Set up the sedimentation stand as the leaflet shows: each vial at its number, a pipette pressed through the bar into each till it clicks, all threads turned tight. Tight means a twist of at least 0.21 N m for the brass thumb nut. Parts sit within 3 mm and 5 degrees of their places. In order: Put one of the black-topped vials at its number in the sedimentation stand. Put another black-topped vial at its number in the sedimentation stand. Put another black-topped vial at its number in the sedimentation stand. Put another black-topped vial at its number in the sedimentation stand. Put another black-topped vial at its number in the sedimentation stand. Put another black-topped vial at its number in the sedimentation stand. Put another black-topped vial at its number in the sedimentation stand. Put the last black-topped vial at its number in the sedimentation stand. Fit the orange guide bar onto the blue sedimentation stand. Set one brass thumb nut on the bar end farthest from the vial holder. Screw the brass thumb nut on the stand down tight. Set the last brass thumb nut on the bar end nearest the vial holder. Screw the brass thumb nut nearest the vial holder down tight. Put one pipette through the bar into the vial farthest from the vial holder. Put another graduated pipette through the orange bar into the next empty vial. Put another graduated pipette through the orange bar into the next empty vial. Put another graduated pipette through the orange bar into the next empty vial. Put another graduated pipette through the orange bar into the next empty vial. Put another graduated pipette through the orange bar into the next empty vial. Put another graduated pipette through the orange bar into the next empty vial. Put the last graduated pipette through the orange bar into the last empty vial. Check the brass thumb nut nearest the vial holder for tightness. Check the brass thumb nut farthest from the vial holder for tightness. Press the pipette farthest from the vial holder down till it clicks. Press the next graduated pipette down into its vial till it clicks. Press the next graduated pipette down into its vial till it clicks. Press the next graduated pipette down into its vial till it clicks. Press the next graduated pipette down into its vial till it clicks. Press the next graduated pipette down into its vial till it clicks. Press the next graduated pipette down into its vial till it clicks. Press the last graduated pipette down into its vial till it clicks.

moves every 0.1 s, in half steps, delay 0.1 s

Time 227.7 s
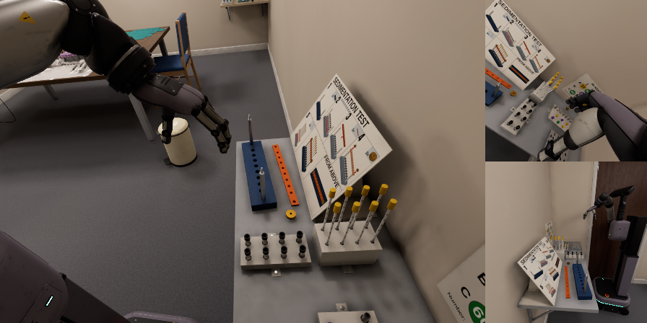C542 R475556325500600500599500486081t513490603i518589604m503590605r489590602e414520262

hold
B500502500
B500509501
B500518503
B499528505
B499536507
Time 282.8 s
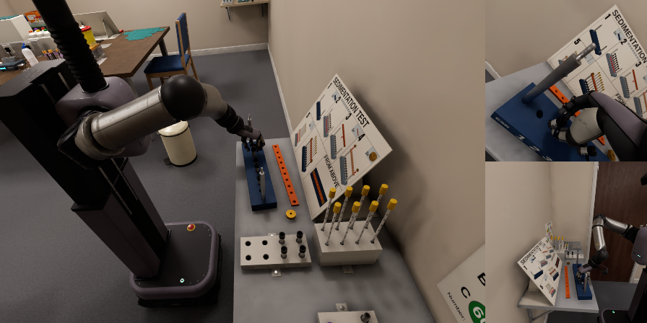C542 R495642422500600500600500501021t512523605i520557606m505556605r492535552e463555360

R500470494
R512456471e486478459
R526450438e480474430
R541450404e472476403
R551454382
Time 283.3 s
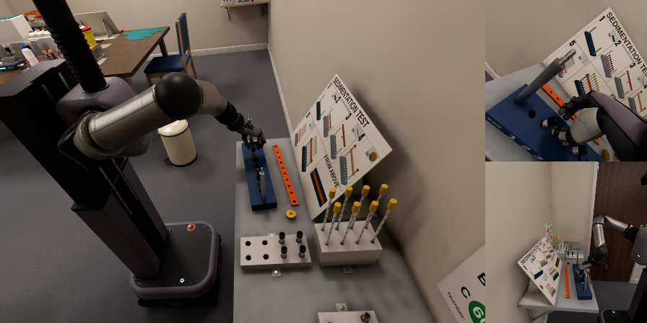C542 R498636417500600500600500501021t512523605i520556606m505556605r492534556e461551352

R556456369
R558458365
R558460363
R558462363e446502401
R560464361e447508408
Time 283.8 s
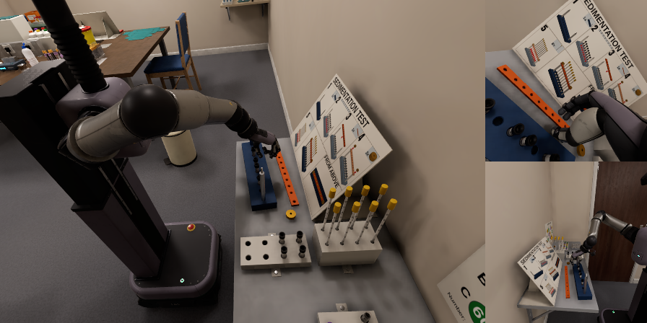C542 R509628392500600500600500501021t512523605i520556606m505556605r492534556e452548332

R559468360e449514417
R552474358e449518422
R539480355
R520488351
R500492350
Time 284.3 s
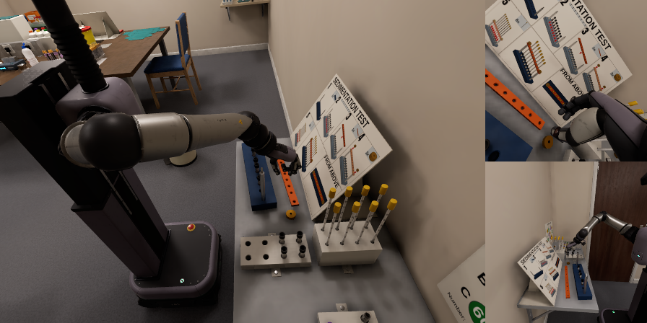C542 R519623365500600500600500501021t512523605i520556606m505556605r492534556e442552316

R483498348
R473504349e414548421
R467518354e417558429
R464536360e418566436
R466552381e434562451
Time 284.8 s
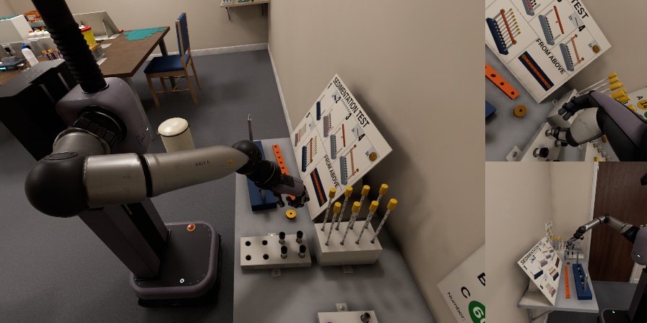C542 R516623339500600500600500501021t512523605i520556606m505556605r492534556e430558304

R471564409
R479568442
R487568469
R494562487
R497556497
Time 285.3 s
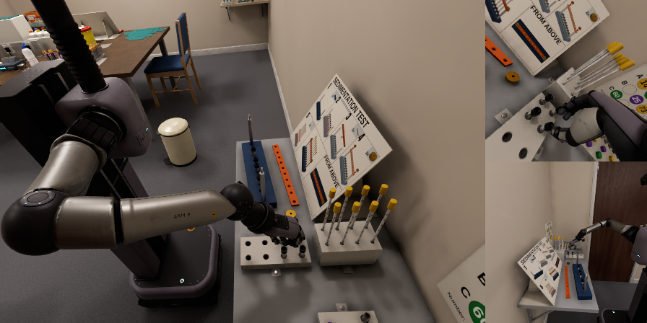C542 R511636322500600500600500501021t512523605i520556606m505556605r492534556e421568298

R498542501
hold
hold
hold
hold
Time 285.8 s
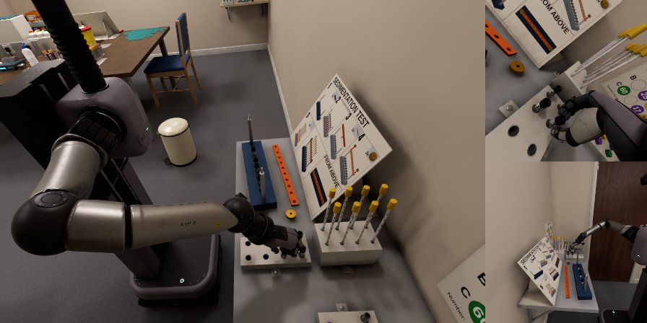C542 R511642321500600500600500501021t512523605i520556606m505556605r492534556e423568298

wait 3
R500498503
hold
hold
Rt500505500i500494500m500496501
R500498503
Rt500505500i500494500m500496500
Rt500505500i500493500m500494500
Rt501500500i500498500m500494500
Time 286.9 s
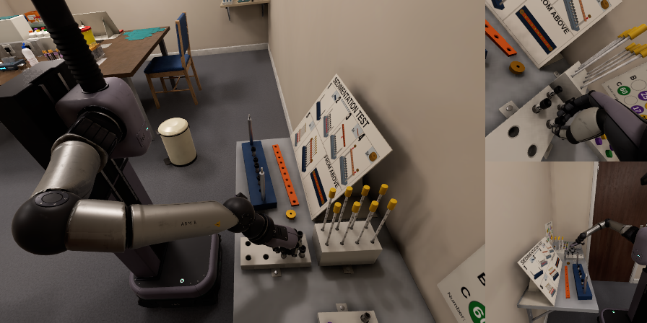C542 R511642321500600500600500501013t512526605i520551606m505552606r492534556e423568298

Ri500499499
Rt501507498i499496498m500499498
Rt501513496i499494498m500499498r500500498
R498494501t500514496
R500476503t500511497m500497499r500500497
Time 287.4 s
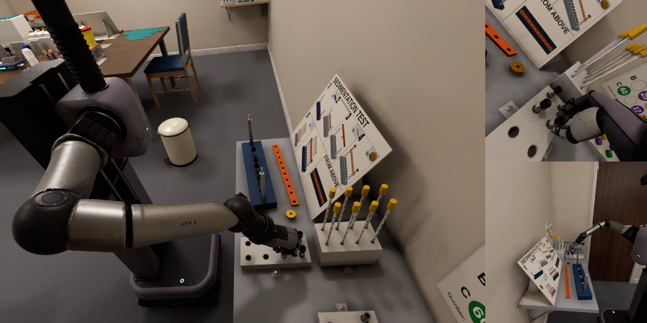C542 R511642321500600500600500501010t513527605i520549606m505550605r492534555e423568298

R500456503i499494498m499495498
R501434504t502509498r500500498
R500418516t503509497r500500498
R503402537
R502394564t503510497i498493498r500500498e503466510
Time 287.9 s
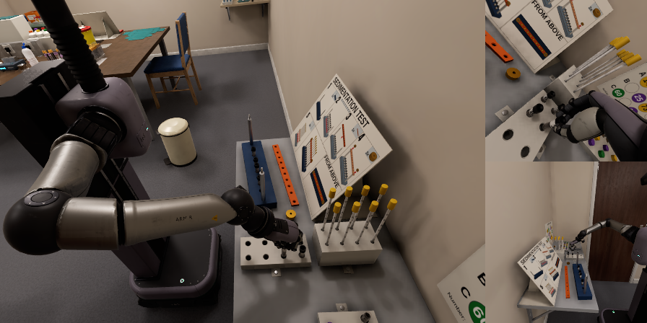C542 R512633322500600500600500501008t511529604i521548606m505550605r492534551e421566298

R504398594r500500498e520456520
R504412615
R503428632t503511497m500495498r500501498
R501442639t503512496i498492497
R499454646t503513496m500494497r500501498
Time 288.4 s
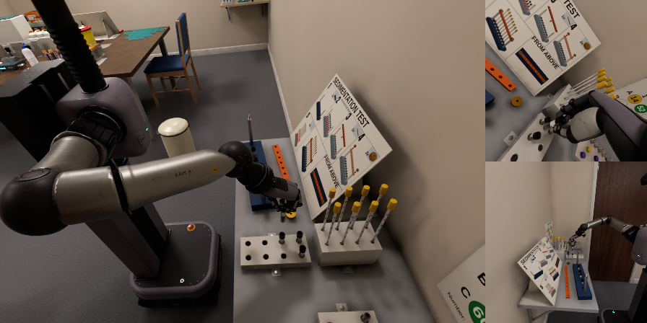C542 R512617338500600500600500501008t512529604i520548606m505550605r492534549e425558302

R496462649
R493468651r500501499e560442575
R489472652m500495498e559448581
R486476652e558454585
R483478652e554456591
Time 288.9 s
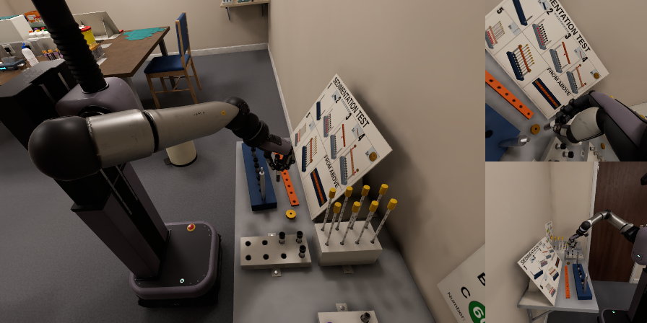C542 R512609365500600499600500501007t512529604i520548606m505549605r491536547e436546315

R477482651e551460596
R473484653e546464603
R469490651e542468607
R463496650e537474611
R459502649e534480613
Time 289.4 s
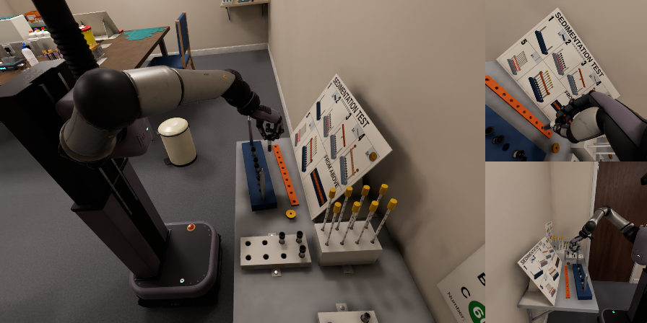C542 R508606394500600500600500501007t512529604i520548606m505549605r492536547e445538333

R455514644e530488614
R450532638e530498614
R448556624e530510611
R453586599e531524600
R462610570e533538585
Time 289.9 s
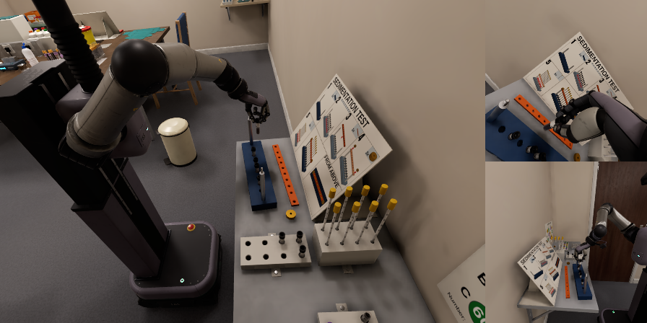C542 R499611422500600499600500501007t512529604i520548606m505549605r492536547e453537359

R474618541e533546566
R483612520
R489590509
R494566502
R496540501
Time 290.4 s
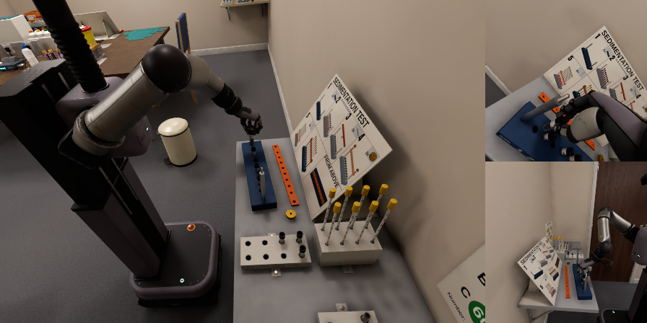C542 R495631429500600500600500501007t512529604i520548606m505549605r492536547e458544369

hold
hold
hold
hold
hold
hold
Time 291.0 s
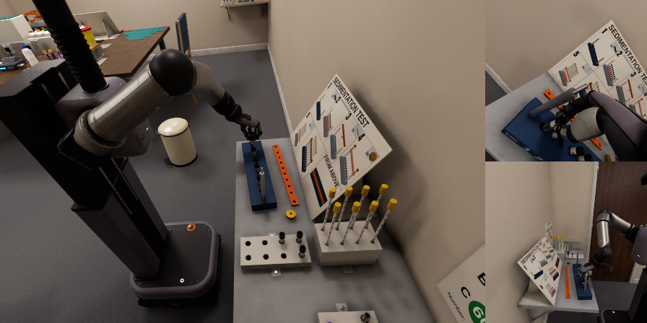C542 R495635429500600500600500501007t512529604i520548606m505549605r492536547e459546370

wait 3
R500500500
R503502503i498491497
R504506505
R504510505
R501512504
R498514501
R497514500
